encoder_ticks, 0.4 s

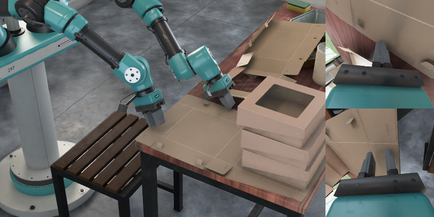R joints -6 68 62 129 -31 130, 828 -75 782, 49 -6 -87, -87 -3 -49, 26. L joints -3 79 49 -62 29 144, 951 184 767, 57 13 -81, -81 -7 -58, 0. Camera 1794 -1167 1835, -54 63 -57, 77 64 -2
1983,2821,2751,3514,1693,3526,26,2009,2951,2603,1339,2380,3682,0

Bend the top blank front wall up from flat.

2008,2893,2575,3584,1693,3414,26,2009,2953,2602,1343,2381,3677,0
